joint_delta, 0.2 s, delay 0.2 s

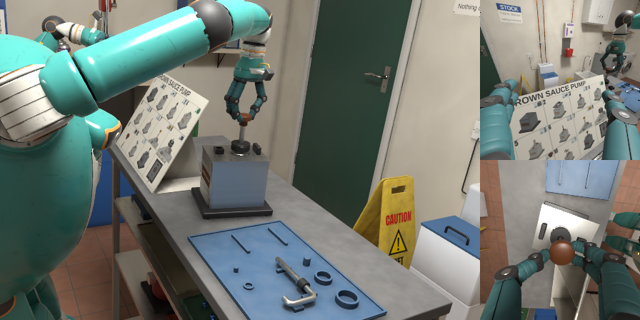R joints 123 26 -98 57 -55 89 37, 517 16 258, -3 -1 -100, -97 -25 3, 29, tips 0 -22 145, 12 24 146, -12 23 146. L joints -9 46 72 134 -75 73 -102, 302 429 349, 90 -39 -17, -40 -92 -1, 126, tips 0 75 145, 12 -74 147, -12 -74 147. Torso joints 483. Base. Camera 36 -1004 559, 40 85 -35, 92 -39 10

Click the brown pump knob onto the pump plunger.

R502502501501500500501485t500526489i500479493m500480493 L500500499500500500500500 B500500500
